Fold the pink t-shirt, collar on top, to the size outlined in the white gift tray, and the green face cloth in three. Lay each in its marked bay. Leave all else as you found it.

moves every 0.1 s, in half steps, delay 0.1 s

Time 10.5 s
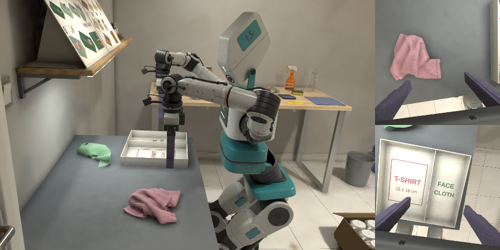C519 R474611620500600500496500600128e506557686 L490618509500600500495500600128e558557478

hold
B499500498
B498500493
B495500486
B493500479
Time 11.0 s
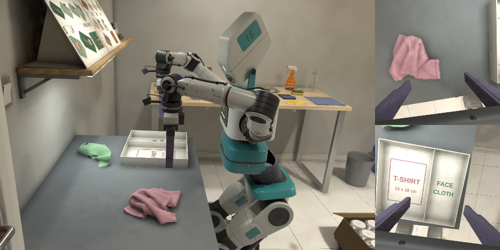C519 R475611621500600500497500600128e507557687 L489618510500600500497500600128e557557478

B490500472
L500500502 B488500466
R502500502 B486501460
B484501454
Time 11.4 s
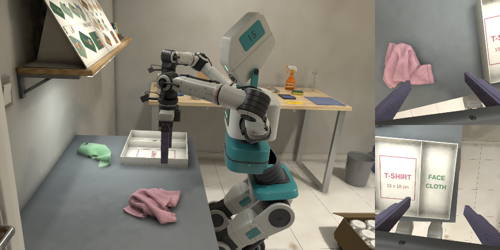C519 R481611631500600500506500600128e518557693 L485618519500600500506500600128e551557481

B481501448
B479501442
L500498502 B478501437
B477501433
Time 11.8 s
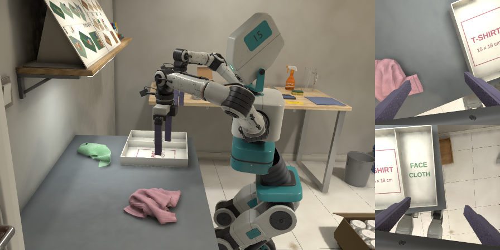C519 R496611647500600500522500597128e541557701 L482618536500600500522500598128e540557487

R500500502 B475502429
B474502426
B473502423
B472502420
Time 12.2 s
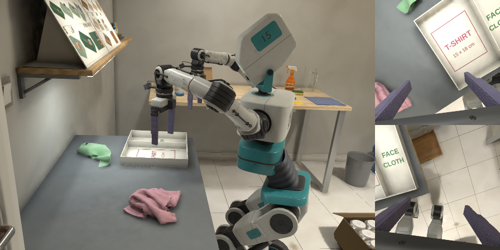C519 R519611664500600500543500590128e574557707 L480618559500600500543500590128e527557498

B471502418
L500500500 B471502416
B471503416
B471503416
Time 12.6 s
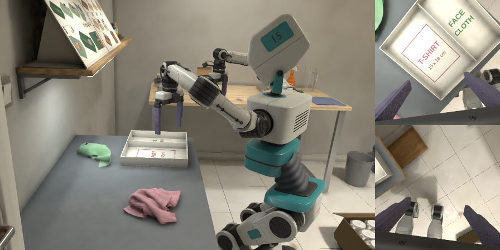C519 R549611677500600500564500577128e613557705 L485618585500600500564500577128e516557514

B471502416
B471502417
B471502419
B472502421
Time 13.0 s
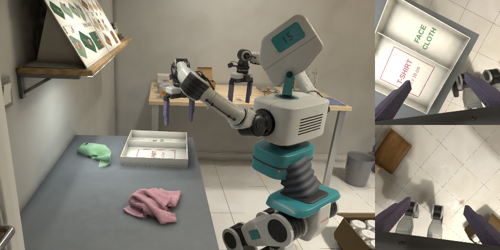C519 R582611682500600500581500558128e651557693 L497618609500600500581500558128e508557533

B474502424
B475502427
B476502431
B477501435
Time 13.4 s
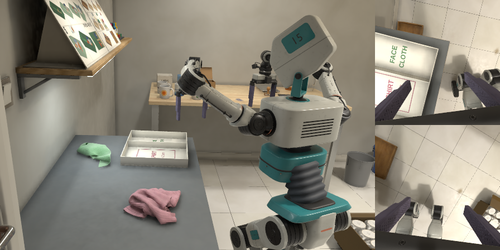C519 R611611680500600500593500538128e682557674 L512618628500600500592500538128e506557551

B479501439
B481501444
R498500500 L498500500 B483501450
B484500456
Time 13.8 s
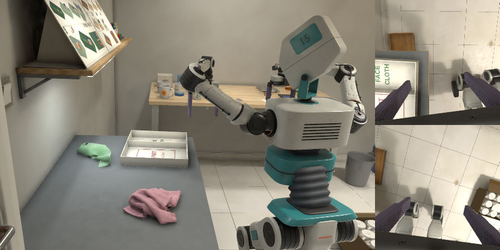C519 R634611673500600500598500521128e703557654 L527618639500600500598500521128e507557566

B486500462
L500500498 B489500469
B492501476
L498502500 B494500482
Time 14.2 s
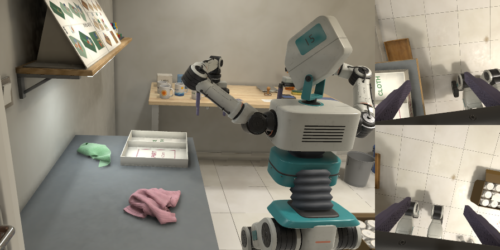C519 R646611667500600500600500510128e714557639 L537618645500600500599500510128e509557575

R498500502 B496500489
L498500500 B497500495
L498500500 B490500499
B475500501
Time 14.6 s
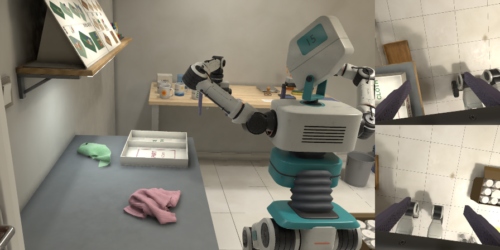C519 R649611665500600500600500507128e717557634 L539618646500600500600500507128e510557577

B460500501
B453500500
B454500500
B464500500
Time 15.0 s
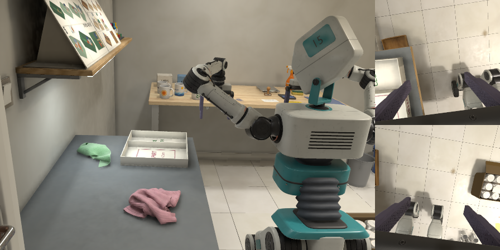C519 R650611647500600500600500507128e717557619 L540618628500600500600500507128e511557562

B480500500
B495500502
B502500507
B503500513
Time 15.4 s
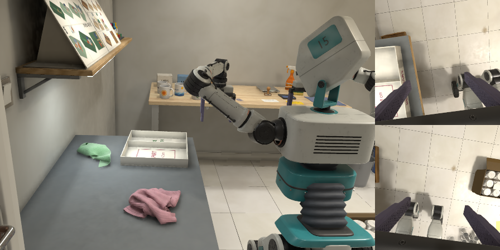C519 R650611640500600500600500508128e718557609 L540618620500600500600500508128e511557551

B501500520
R498500498 B500500527
B499500534
R498500500 L498500500 B499500540
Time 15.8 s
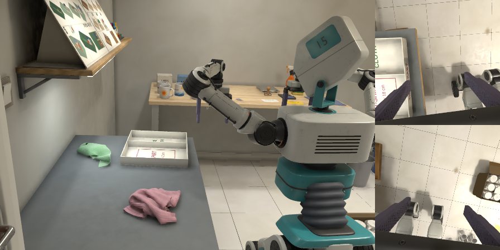C519 R643611641500600500599500514128e713557614 L534618614500600500599500515128e510557545

L498500498 B500500546
B500500551
B500500557
B500500562
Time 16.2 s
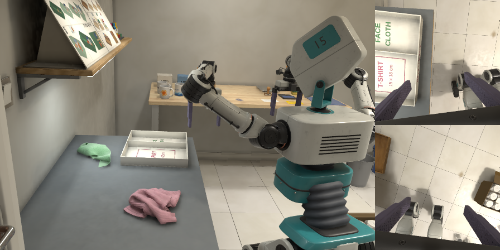C519 R627611641500600500596500529128e701557624 L523618598500600500596500529128e509557527

B500500566
R498500500 B500500570
B500500573
B500500577
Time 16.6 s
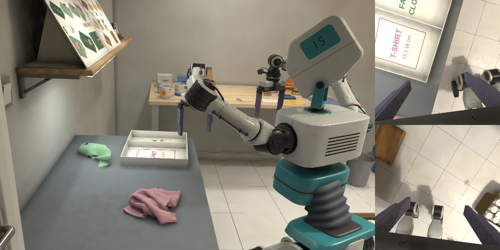C519 R604611636500600500588500548128e681557635 L512618573500600500588500548128e513557502

L500500498 B500500579
B500500581
B500500583
B500500584
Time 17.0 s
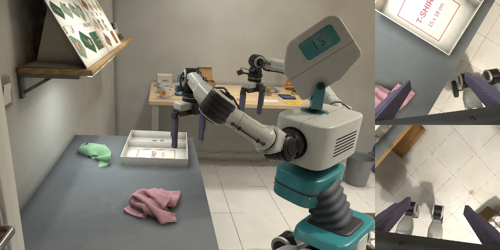C519 R580611625500600500574500567128e655557642 L505618542500600500574500568128e523558473

B500500585
B500500584
B500500583
B500500582
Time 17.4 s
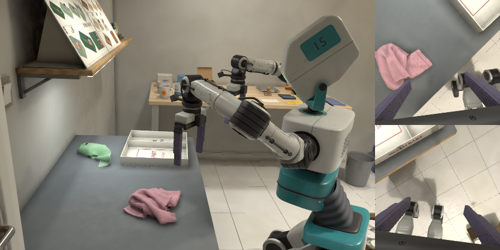C519 R558611608500600500554500584128e626557643 L507618508500600500554500584128e542558446

B500500581
B500500578
B500500575
B500500572
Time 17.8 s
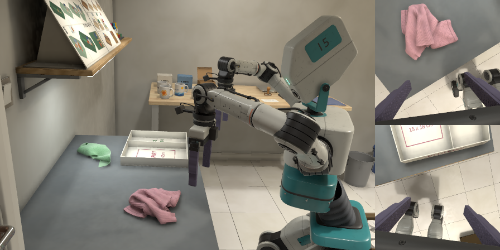C519 R541611586500600500532500595128e599557637 L516618477500600500532500595128e565558425

B500500568
L498500500 B500500564
B500500559
B500500554
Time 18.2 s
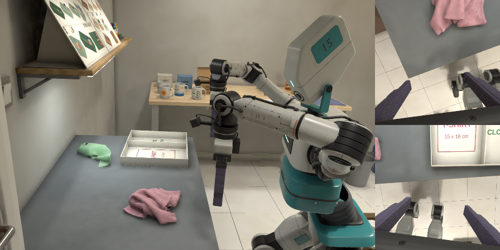C519 R532611566500600500512500599128e577557627 L530618454500600500512500599128e589558413

B500500548
R500500502 L500500502 B500500543
B500500537
B500500530
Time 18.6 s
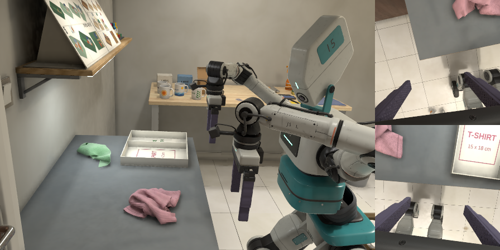C519 R528611551500600500498500600128e564557617 L541618440500600500498500600128e607557407

B500500523
B500500517
R502500502 L500500502 B500500510
B501500504
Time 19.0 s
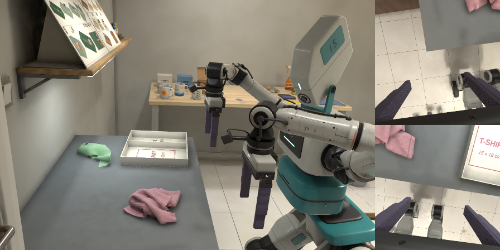C519 R527611544500600500492500600128e557557612 L548618434500600500491500600128e616557405

B509500501
B522500500
L496502499 B536500500
B547500500
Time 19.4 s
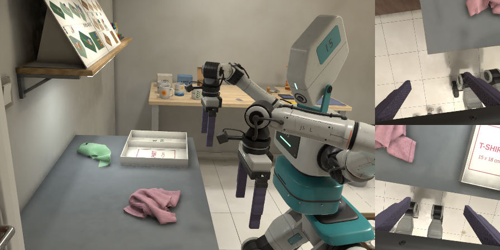C519 R522611543500600500491500600128e553557611 L542618433500600500491500600128e613557405

B555500500
B559500500
B559500500
B555500500
